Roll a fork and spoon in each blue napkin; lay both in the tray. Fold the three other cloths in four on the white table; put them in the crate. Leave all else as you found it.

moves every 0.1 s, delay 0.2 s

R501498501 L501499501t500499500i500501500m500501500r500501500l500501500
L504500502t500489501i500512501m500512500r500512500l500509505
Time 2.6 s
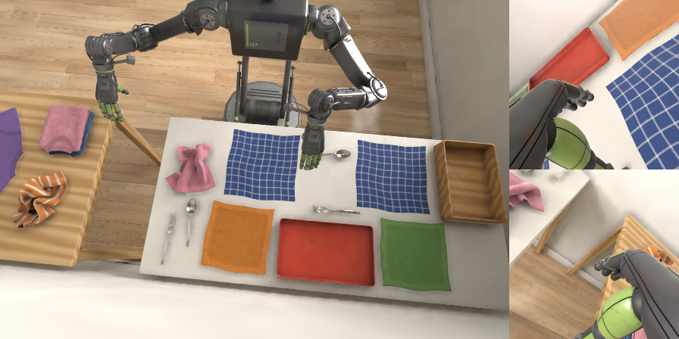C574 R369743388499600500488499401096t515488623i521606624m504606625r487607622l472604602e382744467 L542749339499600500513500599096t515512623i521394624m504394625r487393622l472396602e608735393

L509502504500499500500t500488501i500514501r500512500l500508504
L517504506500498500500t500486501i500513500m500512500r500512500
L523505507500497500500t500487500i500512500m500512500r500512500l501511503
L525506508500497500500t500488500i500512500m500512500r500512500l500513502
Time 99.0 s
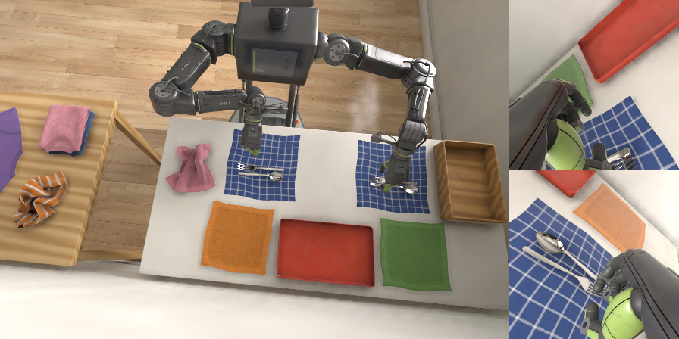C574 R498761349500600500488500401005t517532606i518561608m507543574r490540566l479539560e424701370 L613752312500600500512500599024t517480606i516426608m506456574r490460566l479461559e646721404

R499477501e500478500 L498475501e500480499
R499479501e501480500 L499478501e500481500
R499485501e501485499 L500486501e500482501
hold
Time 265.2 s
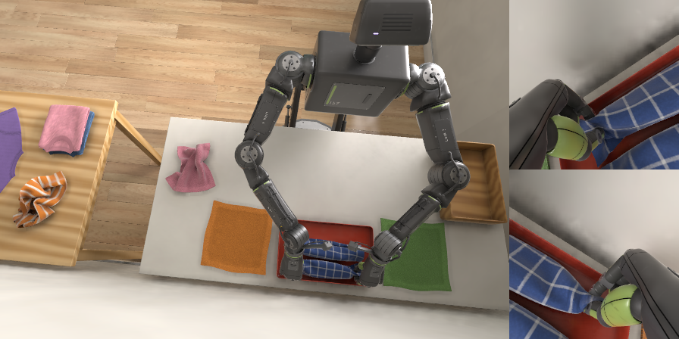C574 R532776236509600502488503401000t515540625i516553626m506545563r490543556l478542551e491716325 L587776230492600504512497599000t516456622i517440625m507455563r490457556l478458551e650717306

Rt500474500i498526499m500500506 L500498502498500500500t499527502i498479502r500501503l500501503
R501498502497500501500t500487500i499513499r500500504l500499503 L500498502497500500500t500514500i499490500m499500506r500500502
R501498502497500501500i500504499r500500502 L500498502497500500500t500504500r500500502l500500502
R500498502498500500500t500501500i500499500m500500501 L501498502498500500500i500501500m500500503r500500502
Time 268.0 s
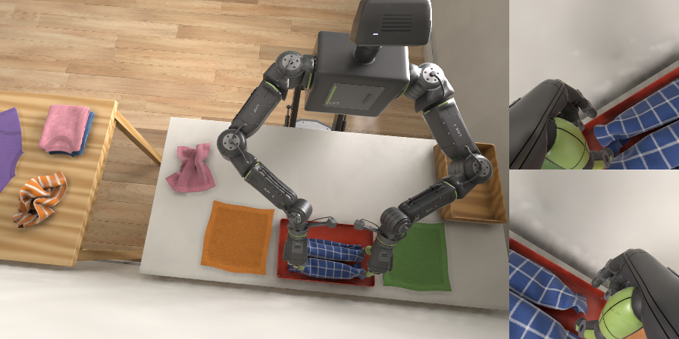C574 R533758245507599485488486402029t515516625i515577625m506544574r490540566l478539559e478709332 L588758239490599487512514598029t515484624i515423625m506456574r490459566l479461560e663711309

B490526500
B486535500
B483543500
B480551500
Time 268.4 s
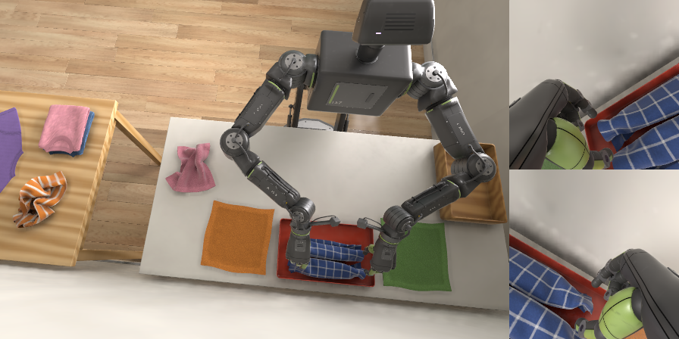C574 R537758246507599485488486402029t515516625i515577625m506544574r490540566l478539559e484709333 L593758240490599487512514598029t515484624i515423625m506456574r490459566l479461560e670711310

B478556500
B476560500
B475562500
B475562500
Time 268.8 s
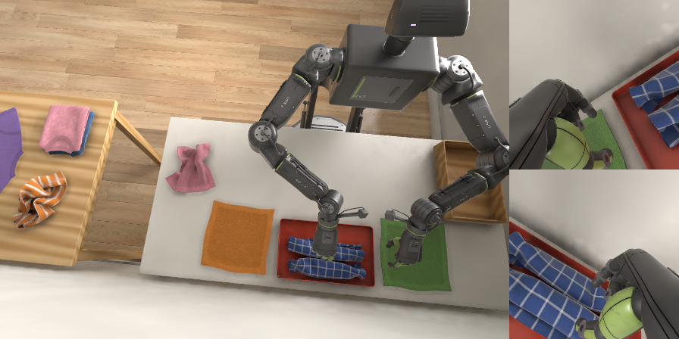C574 R564758253507599485488485402029t515516625i515577625m506544574r490540566l478539559e513709341 L619758247490599487512514598029t515484624i515423625m506456574r490459566l479461560e698711318

B476560500
B478557500
B480551500
B482545500
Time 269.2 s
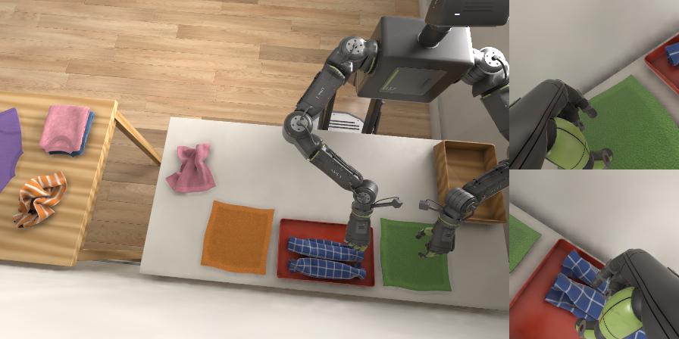C574 R588758260507599485488485402029t515516625i515577625m506544574r490540566l478539559e534709347 L644758254490599487512514598029t515484624i515423625m506456574r490459566l479461560e719711324

B485537500
B489527500
B493517500
B497507500
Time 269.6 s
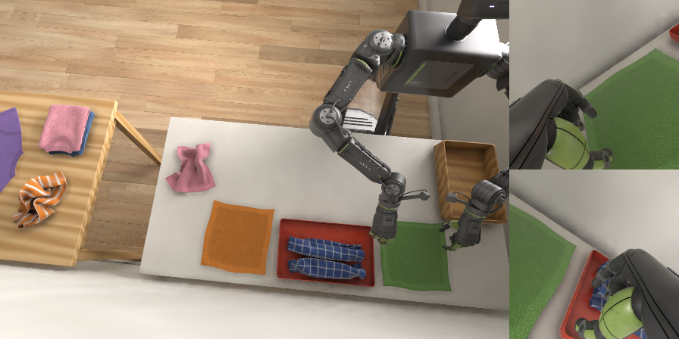C574 R609758265507599485488485402029t515516625i515577625m506544574r490540566l478539559e554709352 L665758259489599487512514598029t515484624i515423625m506456574r490459566l479461560e739711329

hold
hold
hold
hold
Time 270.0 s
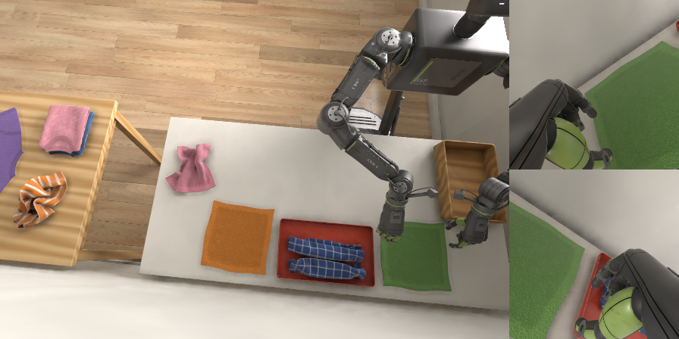C574 R613758266507599485488486402029t515516625i515577625m506544574r490540566l478539559e559709353 L668758260490599487512514598029t515484624i515423625m506456574r490459566l479461560e744711330

hold
hold
hold
hold
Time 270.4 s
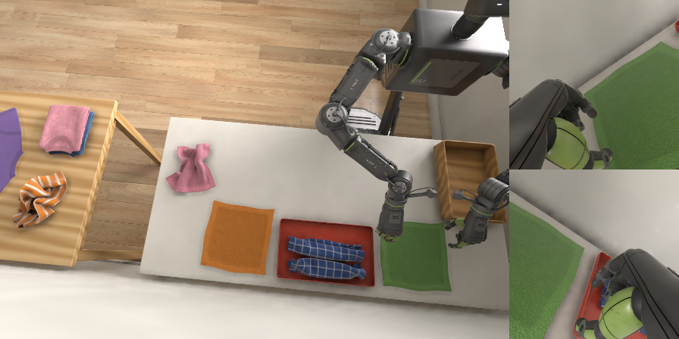C574 R613758266507599485488485402029t515516625i515577625m506544574r490540566l478539559e559709353 L669758261490599487512514598029t515484624i515423625m506456574r490459566l479461560e744711330

hold
R501499503500496500500t500505500i500495500 L501499503500504500500t500495500i500505500
R503499504500492501500 L501499504500508499500
R504499505501488501500t500505500i500495500 L501499505501512498500i500505500
